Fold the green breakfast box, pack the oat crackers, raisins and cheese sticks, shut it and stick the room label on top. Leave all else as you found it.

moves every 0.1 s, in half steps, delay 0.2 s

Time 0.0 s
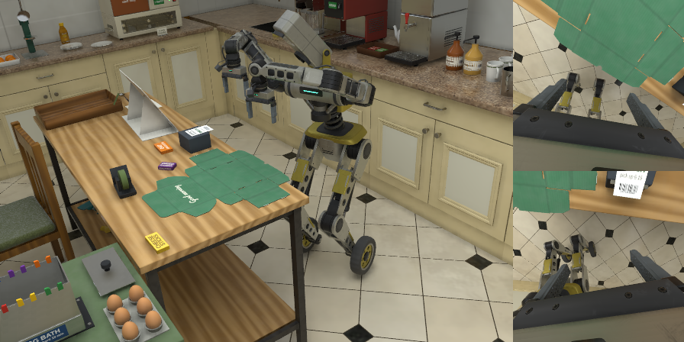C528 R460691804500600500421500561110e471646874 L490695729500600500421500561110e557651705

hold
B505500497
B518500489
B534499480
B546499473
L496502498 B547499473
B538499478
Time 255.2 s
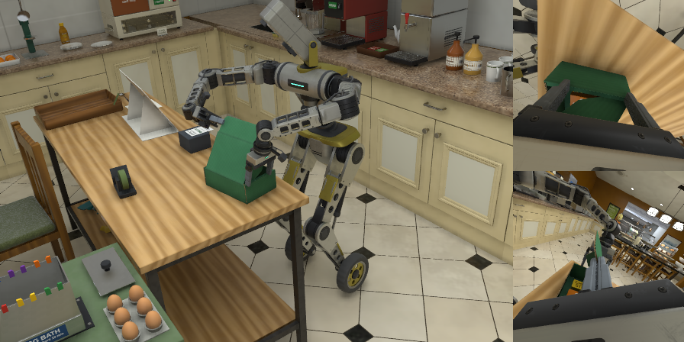C528 R454688709571500429452427452002e429676817 L483727660482597518430500429100e564659656

R511532510449500551500e505526513
R507534508447500550500
R506534505446500552500
R503534504448500553500
R500534500449500551500
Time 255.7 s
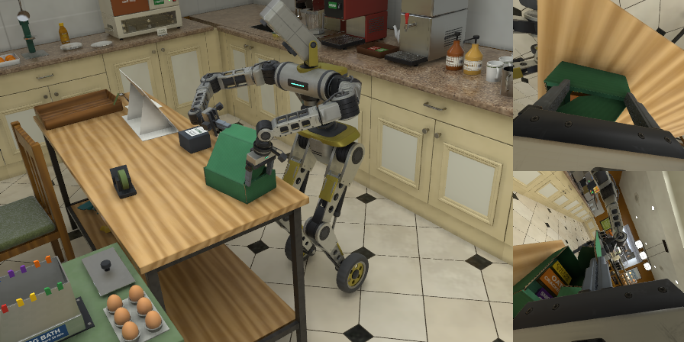C528 R458697712570499429497400498002e430683821 L483727660482597518430500429100e564659656

R498534499449500551500
R499534497450500549500
R495530496451500550500e504520495
R495528493452500548500
R493522492461500539500
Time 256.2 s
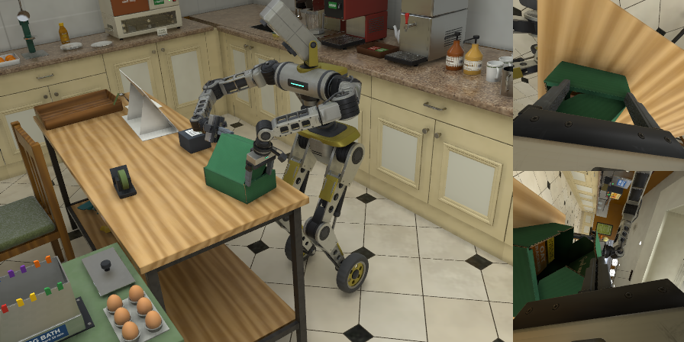C528 R458704713571500429537415537002e432691821 L483727660482597518430500429100e564659656

R495514496478500523500
R497506496491500509500
hold
hold
hold
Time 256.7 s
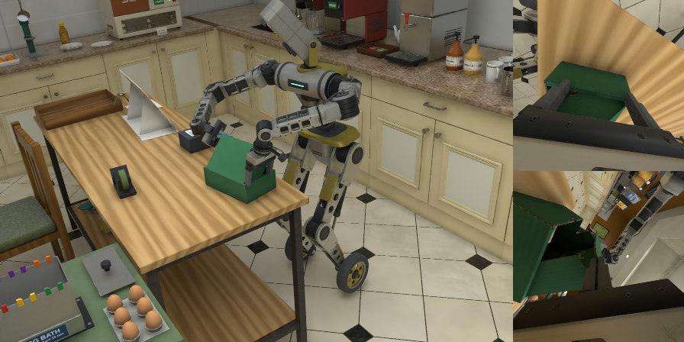C528 R458707712571500429551431551002e433694820 L483727660482597518430500429100e564659656

hold
hold
R501502498
hold
hold
R499502497500500500514
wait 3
R488504506
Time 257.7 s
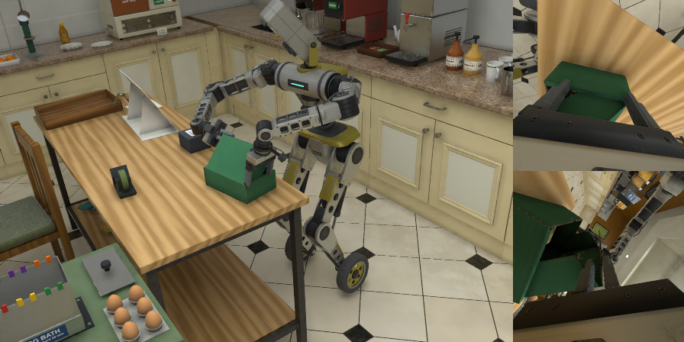C528 R458706712571500429551431551016e433694820 L483727660482597518429500429100e564659656

R470504525504500497500
R454496540509500500500
R453482537515498510500
R466464524517496528500
R480454508512494548500
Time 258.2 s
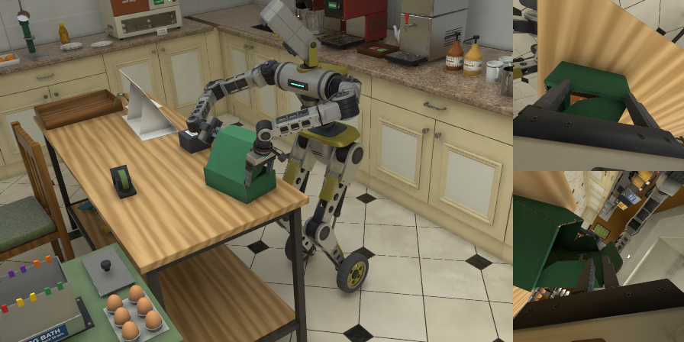C528 R450703720571508430554430547016e432690825 L483727660482597518430500429100e564659656

R486450498506492561500
R486450493506490565500
R488452488508490566500
R493458481512488563500
R503468470515486561500e494430444
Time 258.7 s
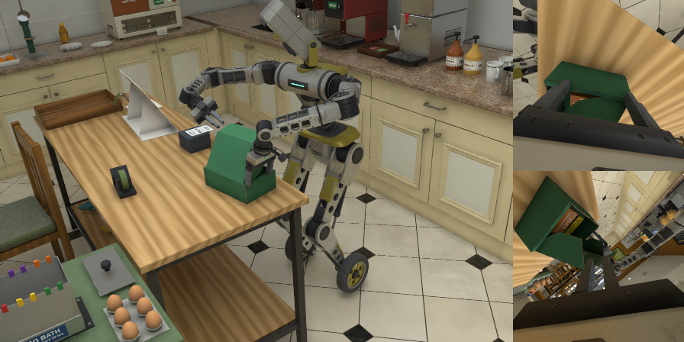C528 R447690720559552438581466548016e429673824 L483727660482597518430500429100e564659656

R512480457523484558500e499424420
R522490446530482557500e508420395
R525492443533482556500
R523490444531482555500
R522488446531484555500
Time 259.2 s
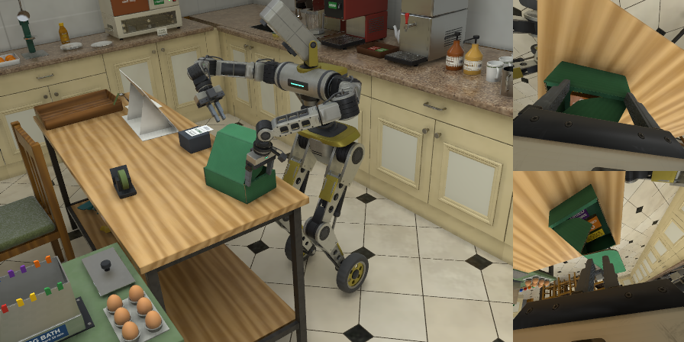C528 R451685709533586460582494556016e430653801 L483727660482597518430500429100e564659656

R523488444532484553500
R525488443532482553500
R534496439526484542500
R550510433516492517500
R551520440509498500500
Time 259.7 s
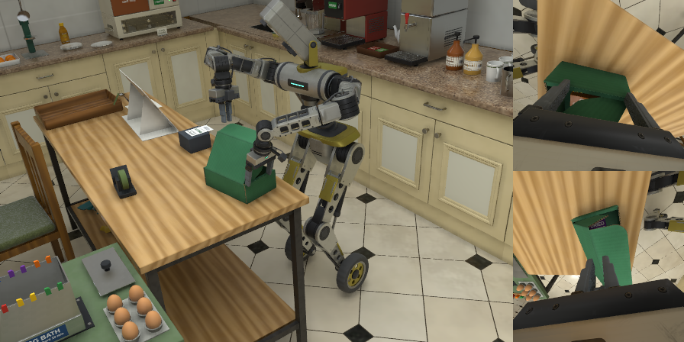C528 R460682693492599491570512570016e448638770 L483727660482597518430500429100e564659656

R531516464504500495500
R511508486
hold
hold
hold
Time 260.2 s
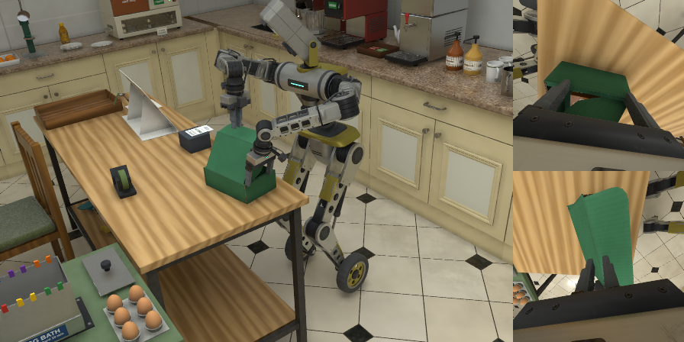C528 R466684687494600494570509570016e456640760 L483727660482597518430500429100e564659656

R497502496
hold
R497506496500500500538
R497512496
R497520496
R497524496
R500530500499500502500
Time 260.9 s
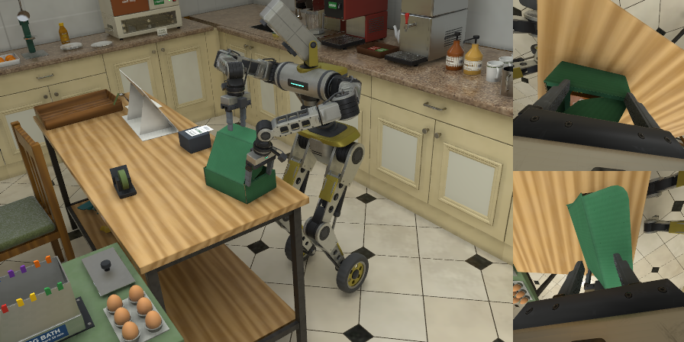C528 R466686687493600493570509570054e455641760 L483727660482597518430500429100e564659656

R506538505496500505500
R510548511491500509500
R512558512489500510500e479502521
R507566508488500512500e483504516
R500568500488500512500
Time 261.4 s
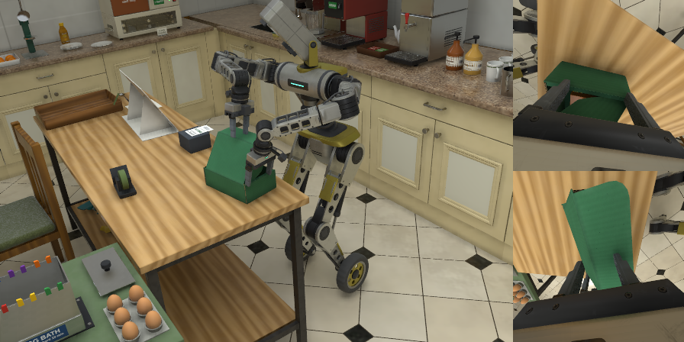C528 R468698690487598486569519569054e451642764 L483727660482597518430500429100e564659656

R495564496487500514500
R493556492487500514500
R495550493484500515500
R500548500480500519500
R507546508479500521500
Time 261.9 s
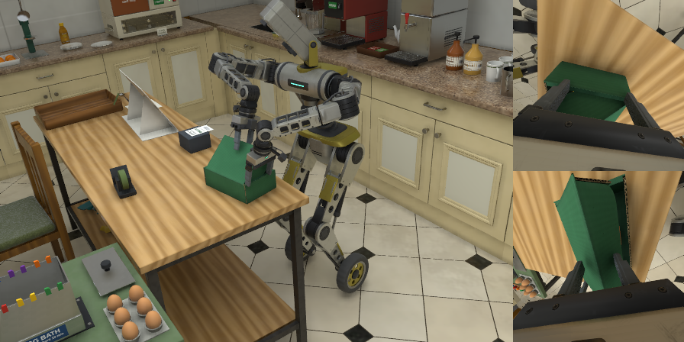C528 R469711690476594475566535566054e449644765 L483727660482597518430500429100e564659656

R514544513481500520500
R518536518488500512500
R524512525496500503500
R524506525504500497500
R518530518
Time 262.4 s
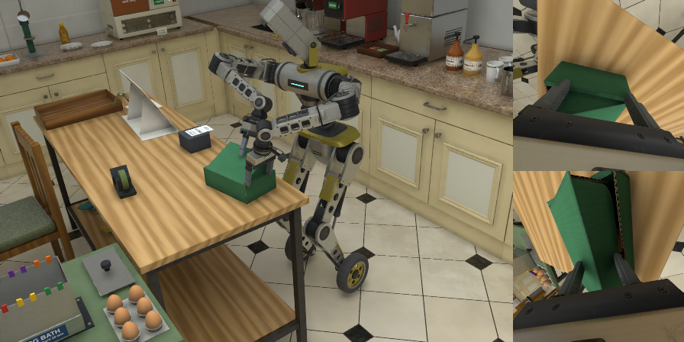C528 R473719694463585463560552560054e450644764 L483727660482597518429500429100e564659656

R513552511e505518485
R508550506
R504540502
R500532500
R499526497
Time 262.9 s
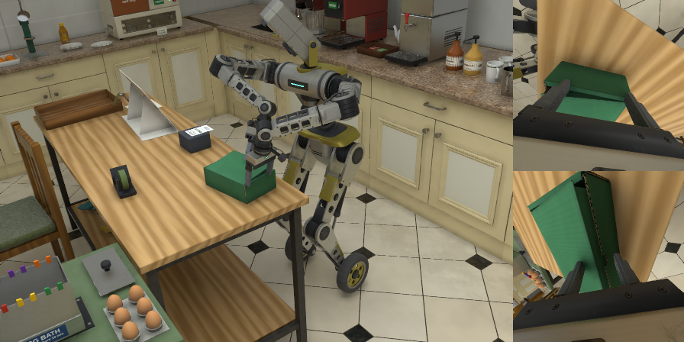C528 R476728697464586464561551561054e450647762 L483727660482597518429500429100e564659656

R499518497
R499514497
hold
hold
R499472497504500497478 L505492498497500496460
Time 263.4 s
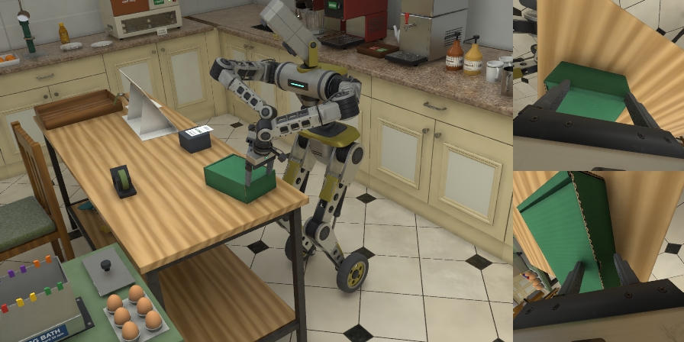C528 R476731697464586464561551560054e451649761 L483727660482597518429500429100e563659656

R500436500 L512454497495504496460
R509414509 L529438494490526497460
R517420519 L553448492486550498472
R512452512 L568468484485562495500e540478499
R505484504 L571476481483564494500
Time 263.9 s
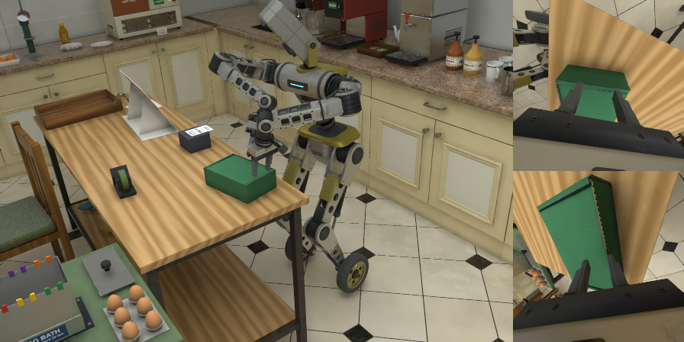C528 R478716699465587465561550561032e450641765 L490717659487598515418498443036e568655656

R500500500500500500500 L573478482483566494500
R500502500 L573478482485566495500
L571478481485564495500
L564482482486558493500
L541488489489536495500
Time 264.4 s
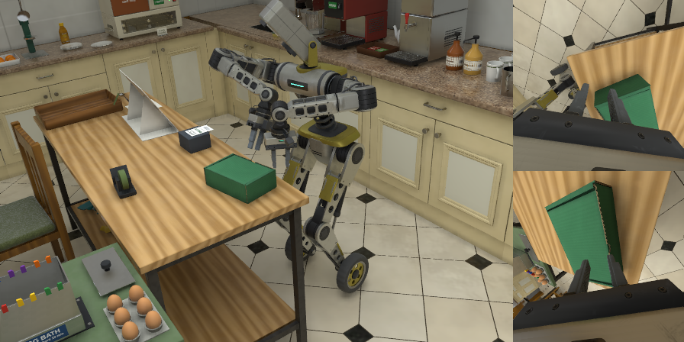C528 R479714700465587465561550561032e450640766 L509711654497600504400497500036e583653656

L518496495496516498500
hold
L500502500501500498500
hold
hold
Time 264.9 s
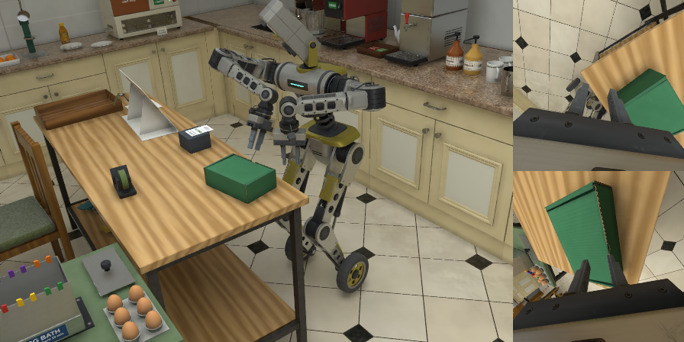C528 R479714700465587465561550561032e450640766 L515709652500600500402500518036e587653656

L500500500
hold
hold
R502500501
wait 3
R499500502
